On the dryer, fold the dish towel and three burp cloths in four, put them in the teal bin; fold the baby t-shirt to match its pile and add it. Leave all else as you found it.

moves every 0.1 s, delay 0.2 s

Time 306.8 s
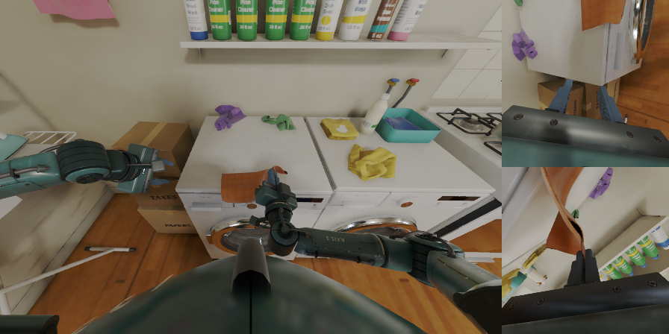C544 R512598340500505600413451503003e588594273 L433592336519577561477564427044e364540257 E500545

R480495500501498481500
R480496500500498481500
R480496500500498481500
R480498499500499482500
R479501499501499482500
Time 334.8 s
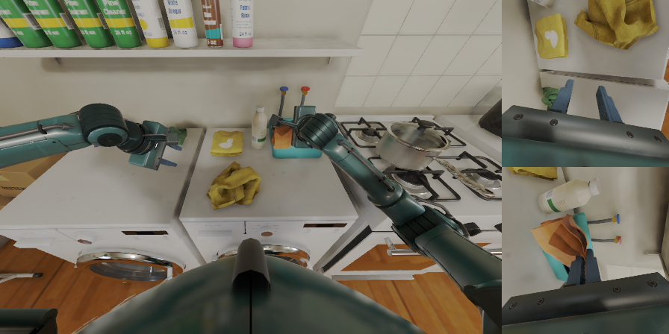C544 R534575374502545589500411545004e586584285 L438585346517582555476558422040e370537270 E500545

R518497532502499500500
R513500535
R508501537502500500500
R505503538503500500500
R505503539503500500500
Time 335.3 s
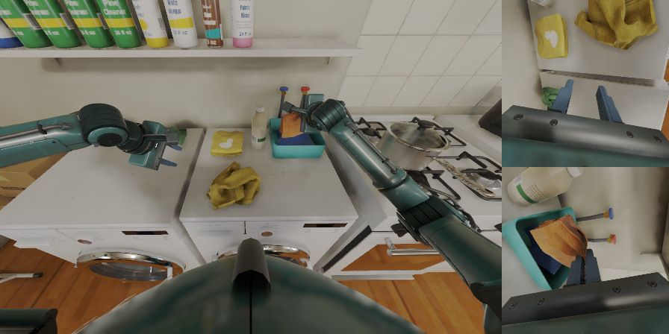C544 R543574392500544590500410544004e587579288 L438585346517582555476558422040e370537270 E500545

R505503539503500500500
R504503537503500500500
R504505535
R503507533502500500500
R502513529
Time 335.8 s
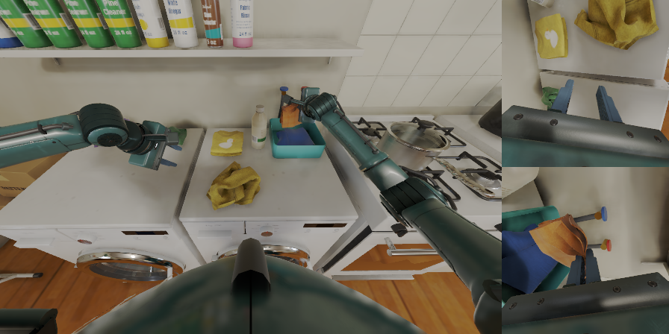C544 R546576412500539592500408539004e578573296 L438585346517582555476558422040e370537270 E500545

R500519524
R499522520
R498522516499501500500
R499522509498501500500
R499521503497500500500
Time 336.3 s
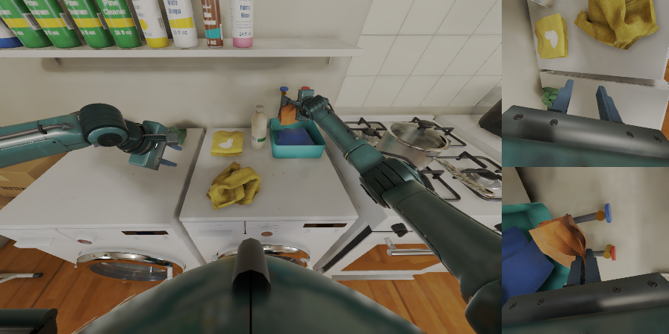C544 R547584426500537593500407537004e566566303 L438585346517582555476558422040e370537270 E500545

R500519501496500500500
R500516501
R499509501498500500500
R500503500
hold
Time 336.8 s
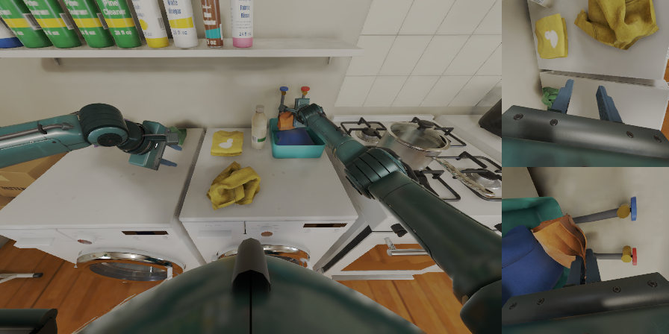C544 R547594429500542591500409542004e558563305 L438585346517582555476558422040e370537270 E500545

hold
hold
hold
hold
hold
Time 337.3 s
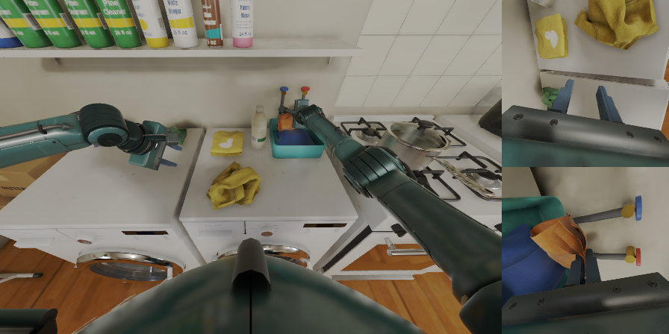C544 R547595429500543591500409543004e558562305 L438585346517582555476558422040e370537270 E500545

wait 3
R500502499
R500504498499500500500
R500505496498500500500
R500505496498500500500
R500506496498500500500
R499505496498500500500
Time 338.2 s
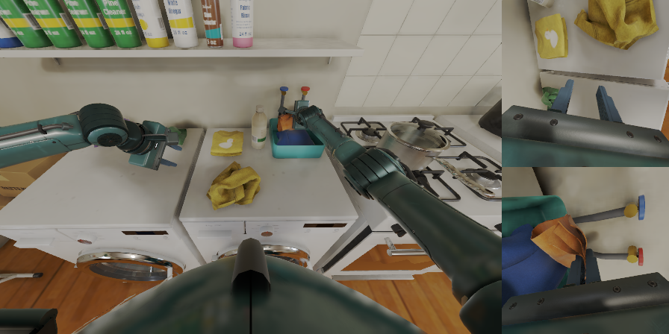C544 R547596428500543590500410543004e559563305 L438585346517582555476558422040e370537270 E500545

R499505496498500500500
R500505496498500500500
R500505496498500500500
R500506496497500500500
R500505496
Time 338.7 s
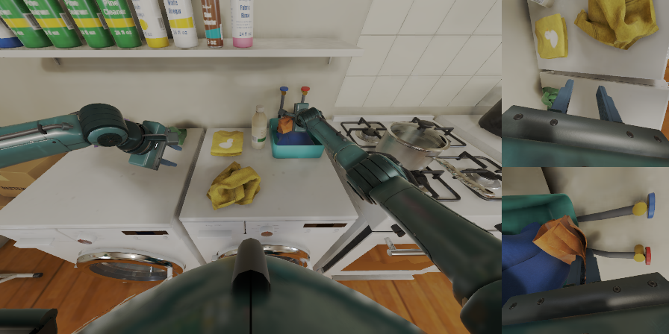C544 R547598426501546589500411546004e561566304 L438585346517582555476558422040e370537270 E500545

R500505496498500500500
R500505496498500500500
R499505496497500500500
R500505495
R500505495498500500500
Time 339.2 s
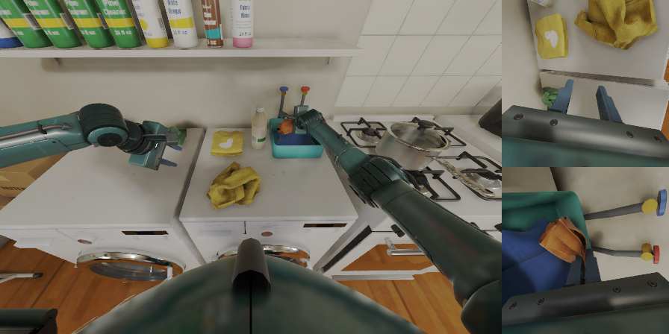C544 R547601424501550587500413550004e562568303 L438585346517582555476558422040e370537270 E500545

R500505495497499500500
R500504496
R500504495497500500500
R500504495
R500504495497500500500
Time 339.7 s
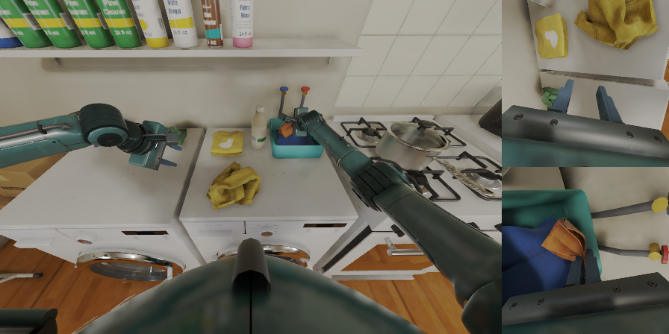C544 R547604421500553585500415553004e564569302 L438585346517582555476558422040e370537270 E500545

R500505495497500500500
R500504495
R500505495498500500500
R500504496497500500500
R500504496497500500500
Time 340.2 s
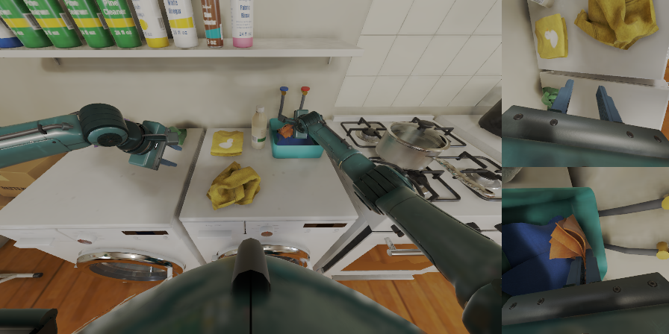C544 R547606419500557582500418557004e566571301 L438585346517582555476558422040e370537270 E500545

R500504495497500500500
R500505495
R500505495497500500500
R500505495497500500500
R499503495497500500500
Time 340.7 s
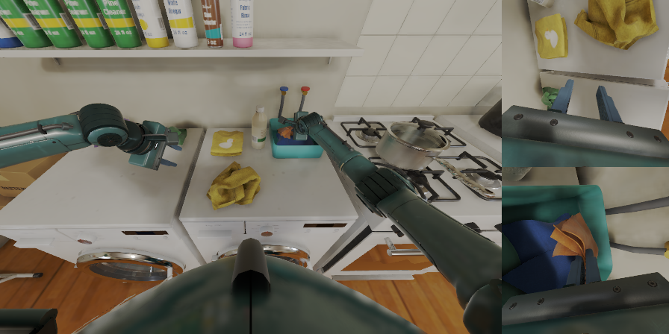C544 R547608416500560580500420560004e567572300 L438585346517582555476558422040e370537270 E500545

R499504495
R500504495498500500500
R501504495497500500500
R500504495497500500500
R500504495497500500500
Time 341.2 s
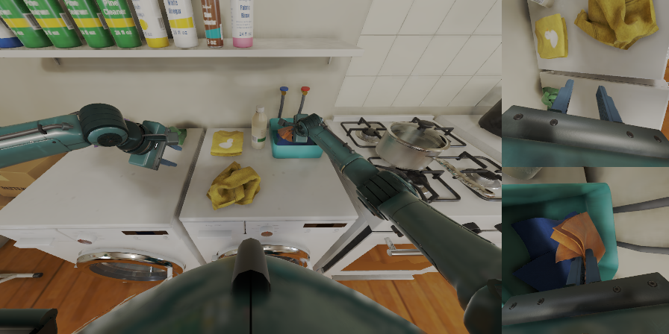C544 R547610414501563577500423563004e568573299 L438585346517582555476558422040e370537270 E500545

R500505494497500500500
R500504494497500500500
R500504495497500500500
R500504495497500500500
R500504495497500500500
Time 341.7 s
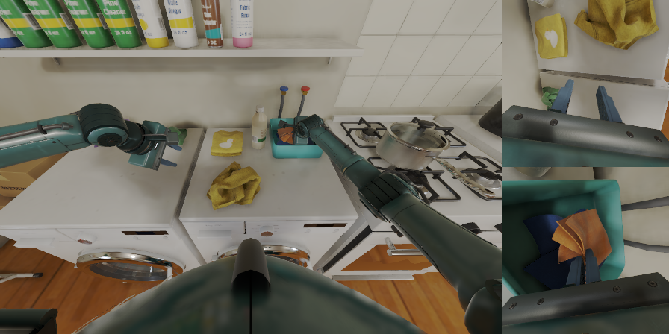C544 R547613411501567574500426567004e569574298 L438585346517582555476558422040e370537270 E500545

R500504495497499500500
R500504495497499500500
R500504494497500500500
R500504494
R500504495497500500500
